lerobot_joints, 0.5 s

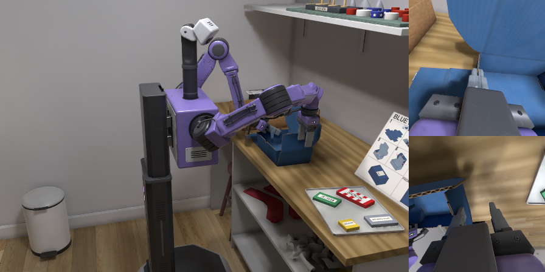R joints 135 36 50 99 -26 -88 70, 503 -160 141, 0 10 -100, 1 -99 -10, 56. L joints 153 -8 16 137 2 55 -19, 512 144 66, 87 -7 -48, -8 -100 0, 2. Torso joints 645. Base. Camera -260 -1583 778, 21 91 -37, 97 -23 -1
{"right_j1.pos": 135.2, "right_j2.pos": 36.3, "right_j3.pos": 50.2, "right_j4.pos": 98.6, "right_j5.pos": -25.8, "right_j6.pos": -88.0, "right_j7.pos": 69.9, "right_grip.pos": 60, "left_j1.pos": 153.0, "left_j2.pos": -8.2, "left_j3.pos": 16.2, "left_j4.pos": 137.3, "left_j5.pos": 1.5, "left_j6.pos": 55.2, "left_j7.pos": -19.2, "left_grip.pos": 2, "t1.pos": 644.9, "forward.pos": 0.0, "left.pos": 0.0, "turn_left.pos": 0.0}

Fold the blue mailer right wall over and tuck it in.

{"right_j1.pos": 130.9, "right_j2.pos": 21.4, "right_j3.pos": 51.5, "right_j4.pos": 94.4, "right_j5.pos": -27.5, "right_j6.pos": -83.8, "right_j7.pos": 76.6, "right_grip.pos": 60, "left_j1.pos": 152.3, "left_j2.pos": -8.1, "left_j3.pos": 16.0, "left_j4.pos": 136.9, "left_j5.pos": 1.2, "left_j6.pos": 54.9, "left_j7.pos": -19.1, "left_grip.pos": 0, "t1.pos": 644.4, "forward.pos": 0.0, "left.pos": 0.0, "turn_left.pos": 0.0}
